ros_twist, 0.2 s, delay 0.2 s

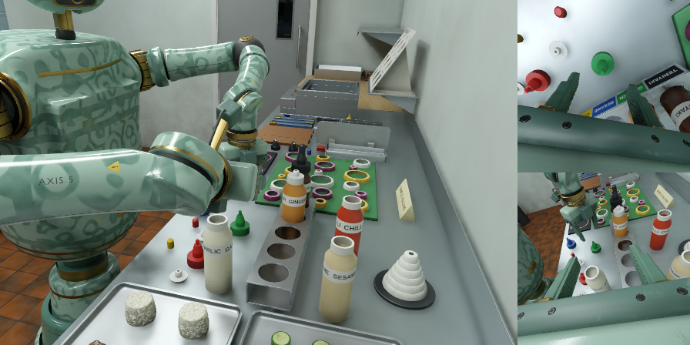R 488 -180 1142, -1 91 -41, 100 1 -1, 72. L 417 78 990, 0 -1 -100, 73 69 -1, 68. Base. Camera 659 -699 1387, -23 89 -39, 97 26 2

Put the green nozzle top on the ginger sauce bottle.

right_twist: {linear: {x: 0.000, y: 0.000, z: 0.000}, angular: {x: 0.00, y: 0.00, z: 0.00}}
right_gripper: {position: 0.072}
left_twist: {linear: {x: 0.002, y: -0.001, z: -0.035}, angular: {x: 0.00, y: 0.00, z: 0.00}}
left_gripper: {position: 0.068}
cmd_vel: {linear: {x: 0.000, y: 0.000}, angular: {z: 0.00}}
